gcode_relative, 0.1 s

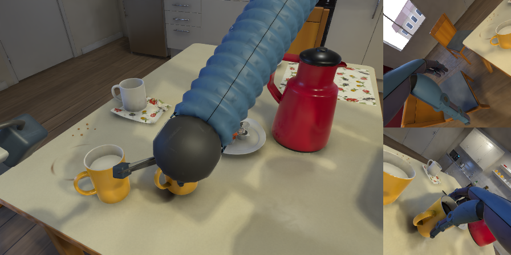R 740 -128 93, 15 -27 -95, 47 -83 31, 83, tips 15 -3 144, 24 95 142, 6 96 143, -11 92 138. L 762 247 234, 0 0 -100, -100 0 0, 116, tips 15 27 139, 23 -111 142, 6 -111 142, -10 -112 137. Camera 526 226 480, 37 -72 -59, -90 -44 -2

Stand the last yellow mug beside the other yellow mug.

T1 G91 G1 X-5.0 Y11.7 Z9.3 A0.0 B0.0 C0.0 S68.7
T2 G91 G1 X-0.7 Y0.3 Z0.5
